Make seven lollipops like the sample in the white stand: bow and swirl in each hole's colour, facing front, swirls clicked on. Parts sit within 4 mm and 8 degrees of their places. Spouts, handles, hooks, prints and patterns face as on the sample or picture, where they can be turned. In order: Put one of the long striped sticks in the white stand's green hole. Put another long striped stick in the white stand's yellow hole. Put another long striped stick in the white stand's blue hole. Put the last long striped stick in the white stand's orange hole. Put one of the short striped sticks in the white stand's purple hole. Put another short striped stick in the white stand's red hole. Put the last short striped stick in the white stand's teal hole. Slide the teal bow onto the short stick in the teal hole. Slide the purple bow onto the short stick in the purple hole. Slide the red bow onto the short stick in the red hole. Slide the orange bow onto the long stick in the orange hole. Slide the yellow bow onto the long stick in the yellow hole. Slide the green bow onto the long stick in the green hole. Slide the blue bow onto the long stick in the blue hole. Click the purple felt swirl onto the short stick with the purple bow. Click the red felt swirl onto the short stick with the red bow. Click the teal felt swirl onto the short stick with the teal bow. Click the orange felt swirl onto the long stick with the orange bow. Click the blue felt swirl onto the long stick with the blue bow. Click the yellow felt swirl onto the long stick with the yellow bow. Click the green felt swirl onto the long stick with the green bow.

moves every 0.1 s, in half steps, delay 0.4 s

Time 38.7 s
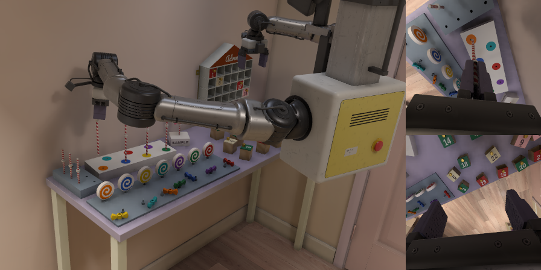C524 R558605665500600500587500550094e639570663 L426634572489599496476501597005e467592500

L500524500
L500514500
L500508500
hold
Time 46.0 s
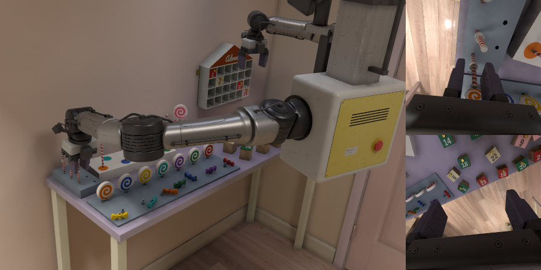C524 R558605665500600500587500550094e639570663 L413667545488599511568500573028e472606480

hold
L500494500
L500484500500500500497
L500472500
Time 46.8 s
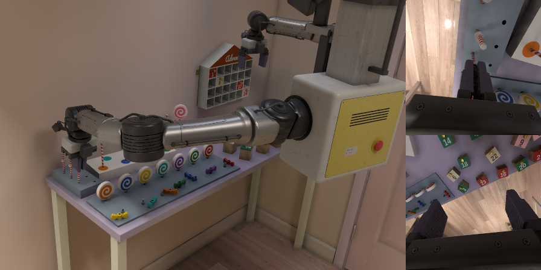C524 R558605665500600500587500550094e639570663 L413664545488599511568500573005e473606480

L503430505498506499500
L508416510498510499500
L512406518500514500500
L519406530500514500500
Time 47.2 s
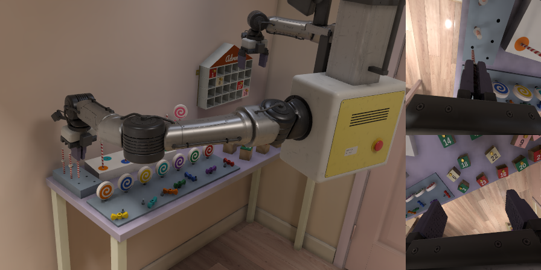C524 R558605665500600500587500550094e639570663 L413653545488599511568500573005e473605479

L528412543498516499500
L538426556498516499500
L545440569501516498500e489470539
L551458576501516498500e488468542
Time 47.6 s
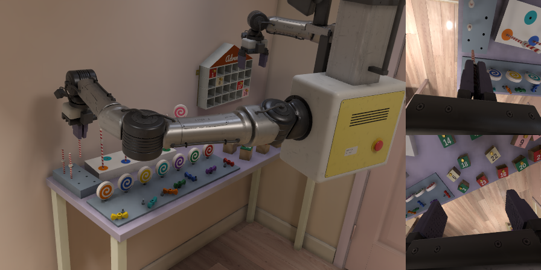C524 R558605665500600500587500550094e639570663 L416633548489599511575500567005e472602481

L554472581500516500500e490468543
L558488584500514500500
L559498587500512500500
L559506587501512498500
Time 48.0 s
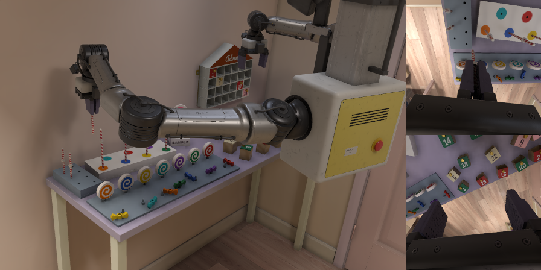C524 R558605665500600500587500550094e639570663 L425620563491599512582500557005e469596490

L558514584501514498500
L556520584500514500500
L556526584502512501500e497484557
L554534581502512501500e499486558
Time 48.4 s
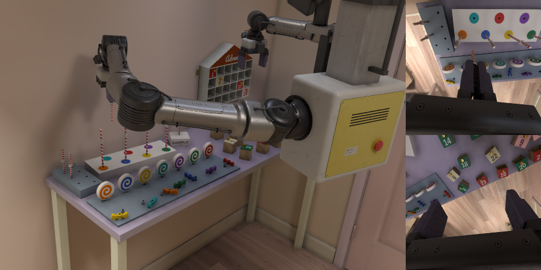C524 R558605665500600500587500550094e639570663 L437619582493599512587500548005e467591501

L551542576500514500500e499492562
L549556572501516498500e500502560
L543566564501514498500
L536578551500514500500
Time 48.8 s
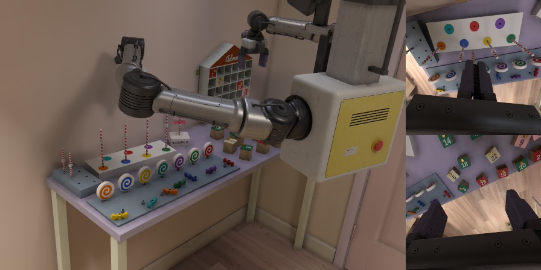C524 R558605665500600500587500550094e639570663 L449624600494599513592501540005e466588514

L527586539502514501500
L516586523502512501500
L508578510502508501500e499524512
L503558505
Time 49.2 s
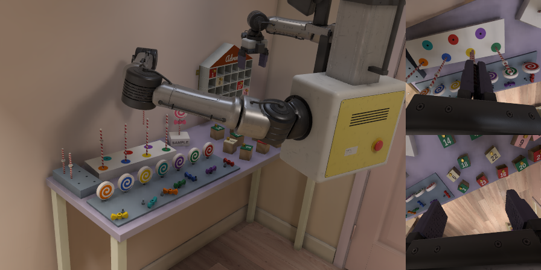C524 R558605665500600500587500550094e639570663 L458639614496599513596500529005e465590527

L502538501500502500500
L500522500
L498514499
L498508499
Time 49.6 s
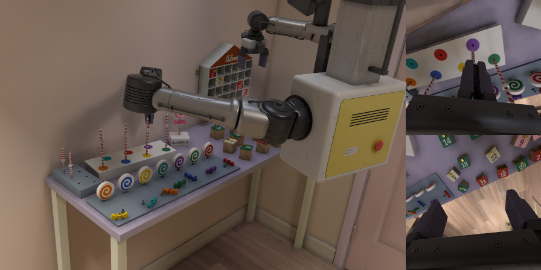C524 R558605665500600500587500550094e639570663 L461655618496599515597500523005e465595531

hold
hold
hold
L500502500
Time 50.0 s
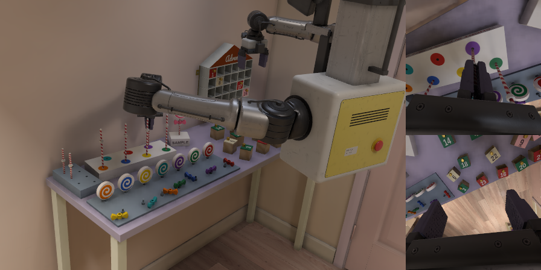C524 R558605665500600500587500550094e639570663 L460659618497599515597500523005e465597531

L502506501
L502510501
L500512500
L500516500
L500520500
L500524500
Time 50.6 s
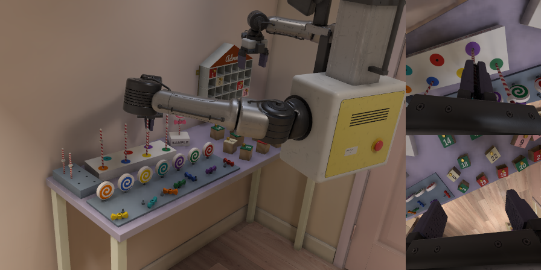C524 R558605665500600500587500550094e639570663 L461660618496599515597500523005e465597531

L500524500
L500518500
L500512500
hold
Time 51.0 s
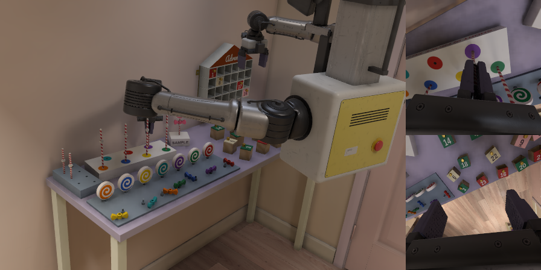C524 R558605665500600500587500550094e639570663 L461664618496599515597500523005e465599532

hold
hold
hold
L500500500500500500523
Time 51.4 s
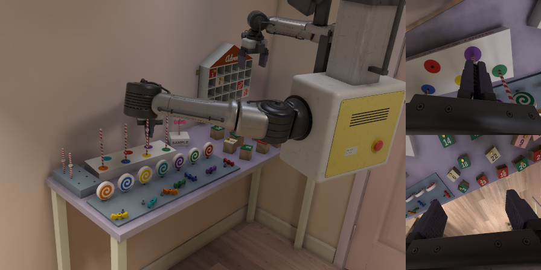C524 R558605665500600500587500550094e639570663 L461667618496599515597500523005e465600532

hold
hold
hold
hold
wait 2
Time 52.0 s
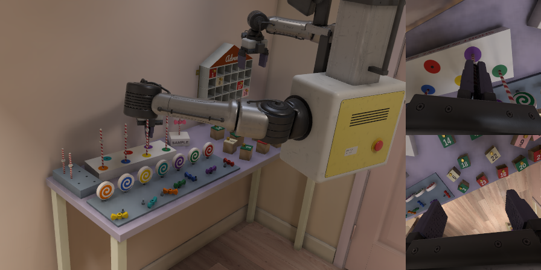C524 R558605665500600500587500550094e639570663 L461667618496599515597500523008e465600532

hold
L500492500
L500480500
L500464500
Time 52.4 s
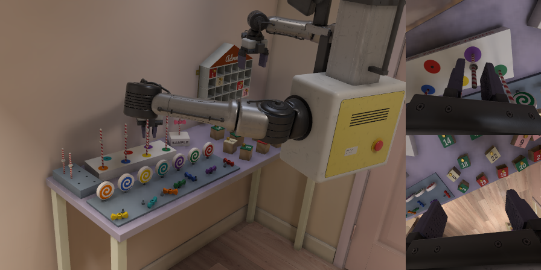C524 R558605665500600500587500550094e639570663 L461667618496599515597500523028e465600532

L500450500e501474496
L500446500
L500454500
L492456490498496499500
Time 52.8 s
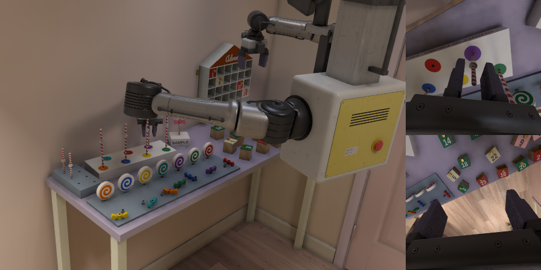C524 R558605665500600500587500550094e639570663 L461664618496599515597500523028e465599532

L480442476498490499500
L468444464500488500500
L465462461500490500500
L467478462500490500500
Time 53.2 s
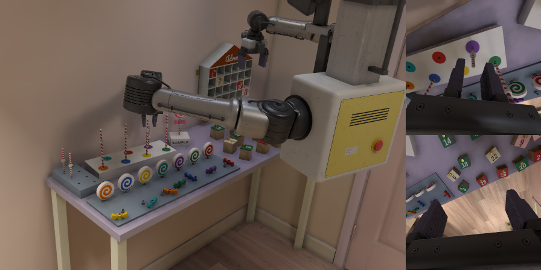C524 R558605665500600500587500550094e639570663 L460654618496599515597500523028e465594530

L467480462500490500500
L465482461500490500500
L464486459500490500500e500494469
L464490459500490500500
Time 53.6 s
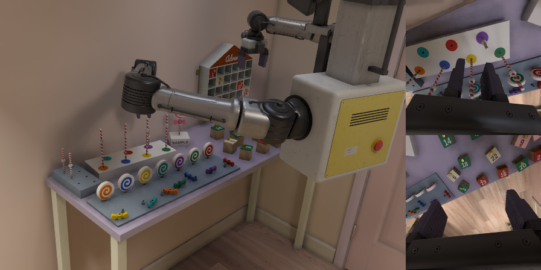C524 R558605665500600500587500550094e639570663 L454643610495599514595500531028e465593522

L464490459500492500500
L464492459498492499500
L464492459498490499500
L464494459500490500500
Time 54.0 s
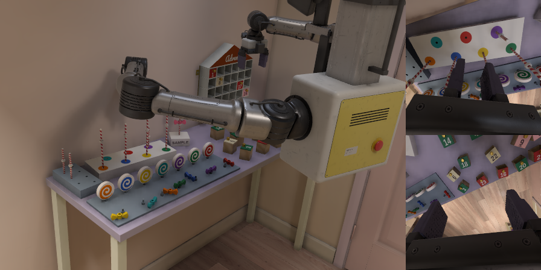C524 R558605665500600500587500550094e639570663 L447640601494599514593500538028e465592514

L464494459500492500500
L464494459500492500500
L464496459499490502500
L464496459499490502500
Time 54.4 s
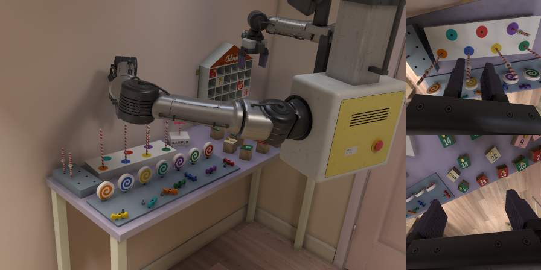C524 R558605665500600500587500550094e639570663 L439638592494599513590500544028e465594507

L464496459500492500500
L462498458500492500500
L464502459500492500500
L464504459500490500500
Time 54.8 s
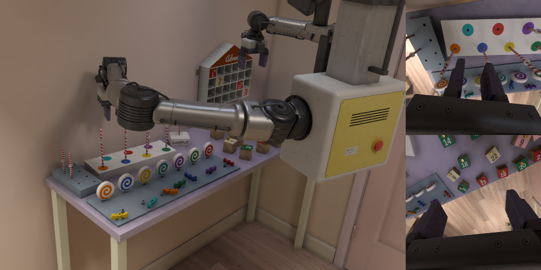C524 R558605665500600500587500550094e639570663 L431637583493599512586500550028e466596501

L464502459500490500500
L464504459500490500500
L464510459500490500500
L464514459499490502500
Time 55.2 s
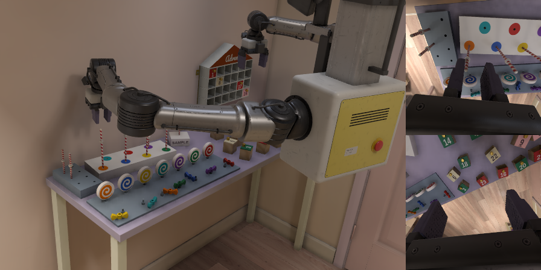C524 R558605665500600500587500550094e639570663 L423637574492599512583500556028e467598496

L466514459499490502500
L462526456500486500500
L454550450500482500500
L460562456500482500500
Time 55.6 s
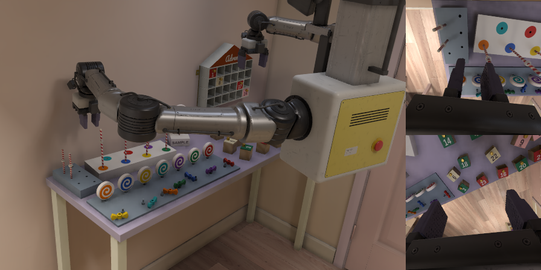C524 R558605665500600500587500550094e639570663 L415638564491599512579500562028e468599493

L478560473501486502500e502506494
L492544490501492502500
L499524498
hold
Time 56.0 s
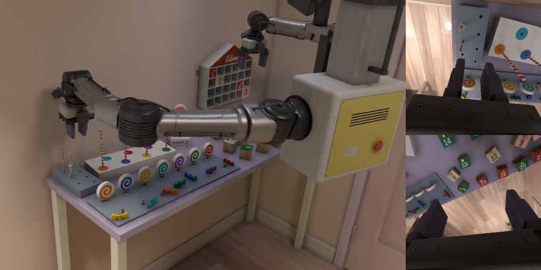C524 R558605665500600500587500550094e639570663 L407647554490599510571500570028e468602491

hold
L499500502
hold
L500500500
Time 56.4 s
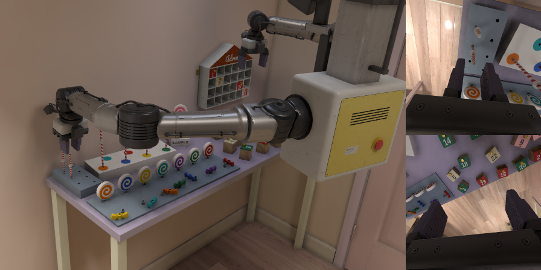C524 R558605665500600500587500550094e639570663 L405655552488599510567500574028e469602490

L500506500
L500516500
L500532500
L500550500
L500552500
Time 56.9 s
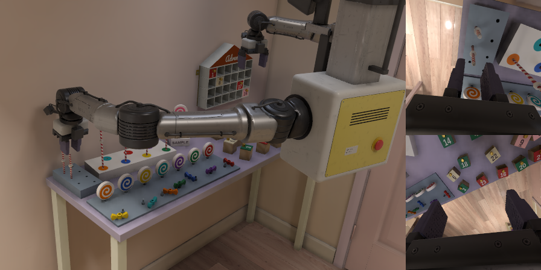C524 R558605665500600500587500550094e639570663 L405655552488599510568500574028e469602490

L500540500
L500522500
L500508500
L500502500
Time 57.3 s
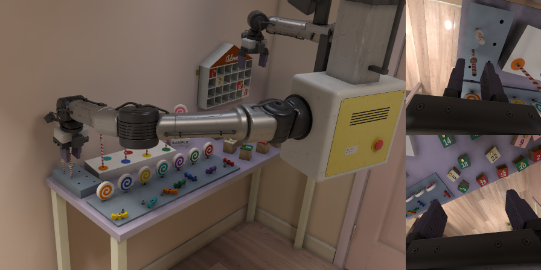C524 R558605665500600500587500550094e639570663 L405664552489599510568500574028e468604491

L500500500500500500478
L500500500
hold
hold
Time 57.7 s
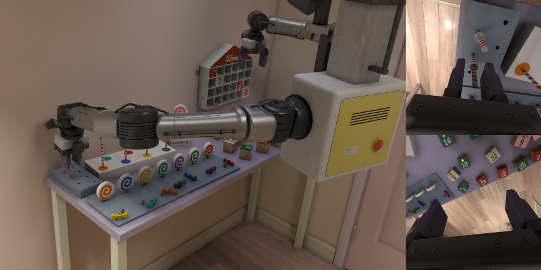C524 R558605665500600500587500550094e639570663 L405667552488599510568500574028e468604492

hold
hold
hold
L500494500
L500486500500500500497
